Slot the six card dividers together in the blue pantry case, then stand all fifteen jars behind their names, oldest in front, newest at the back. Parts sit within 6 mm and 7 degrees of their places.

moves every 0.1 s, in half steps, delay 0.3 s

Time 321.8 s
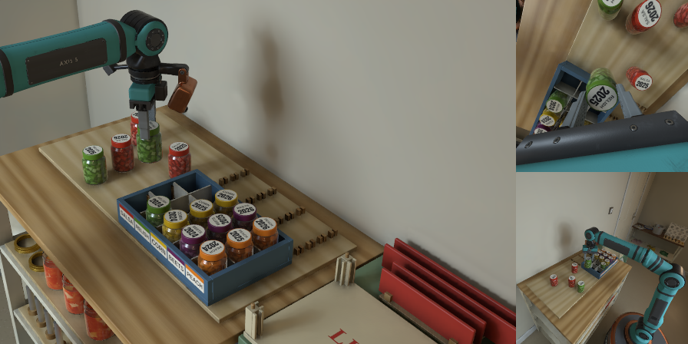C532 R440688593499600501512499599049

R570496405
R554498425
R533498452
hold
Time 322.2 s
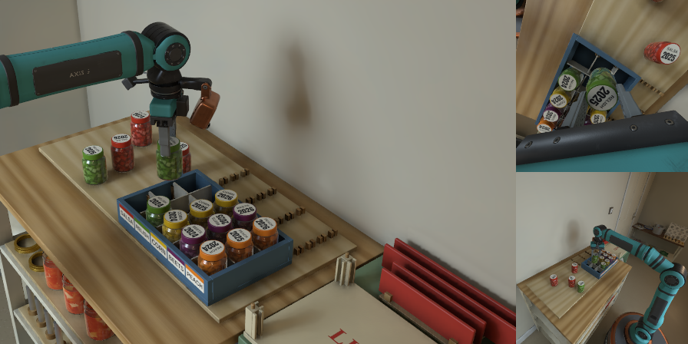C532 R453688575500600501512499599049

hold
hold
hold
hold
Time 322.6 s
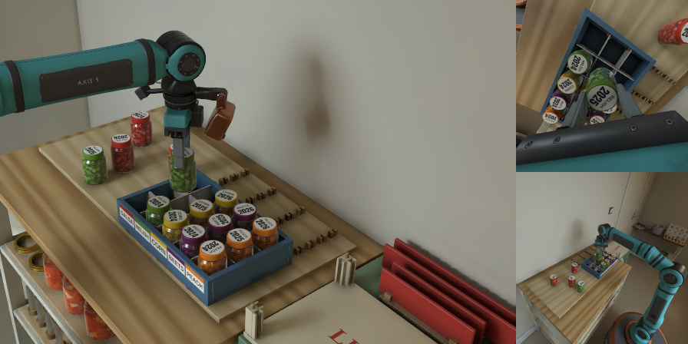C532 R460688565500600501512500599049

hold
hold
R498496500
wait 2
R498516498
R498538498
R498562498
R498578498
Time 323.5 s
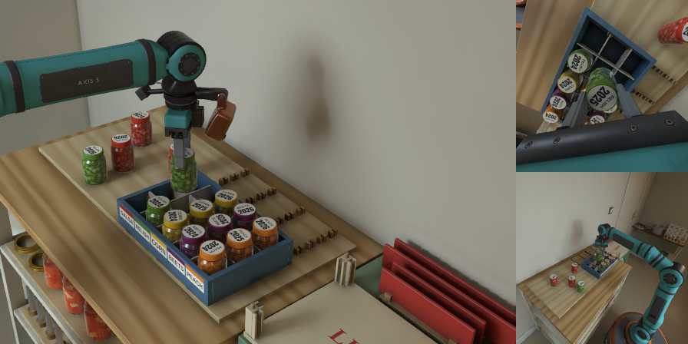C532 R460688565500600500512500599049

R498582498
R498580498
R498568498
R498554498
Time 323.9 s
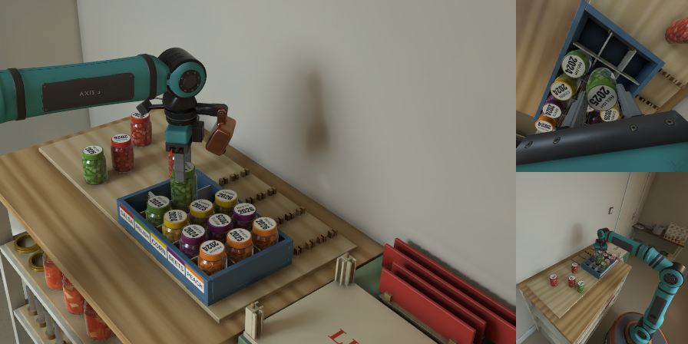C532 R460699565500600500512500599049

R498536498
R498526498500500500519
hold
hold
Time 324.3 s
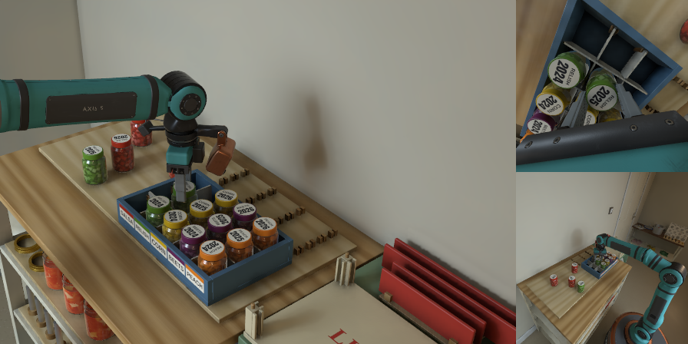C532 R460710565500600500512500599049

hold
hold
hold
R498476498
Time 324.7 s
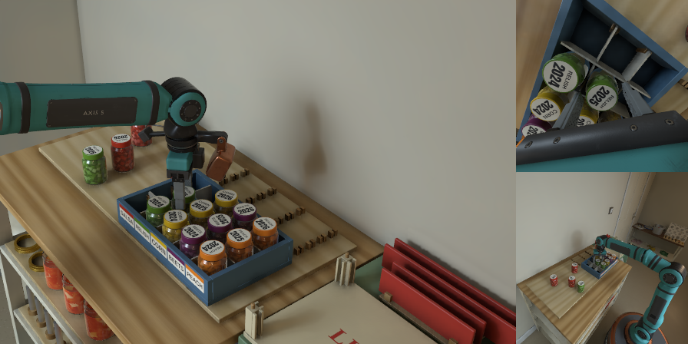C532 R460713565500600500512500599068

R496452500
R485420510
R470406522
R443418545
R417444566
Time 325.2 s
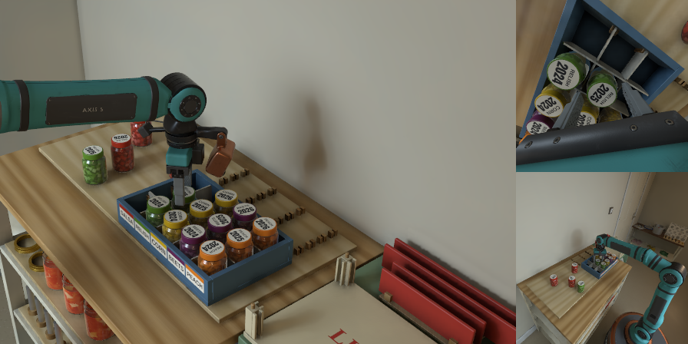C532 R460709566500600500512500599068

R401468580
R391482585500500500500
R389492587
R389496587
